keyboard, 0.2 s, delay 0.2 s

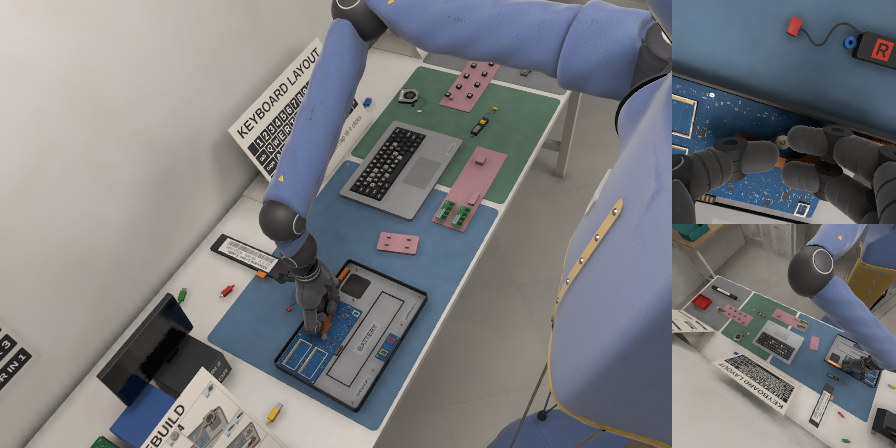R -204 1216 738, 4 100 2, 32 -3 95, 3, tips 0 -15 159, 15 12 160, -15 9 159. Base. Camera 1239, -11 77 63, 99 14 0

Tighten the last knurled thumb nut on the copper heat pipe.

> z8 middle 0 2 1
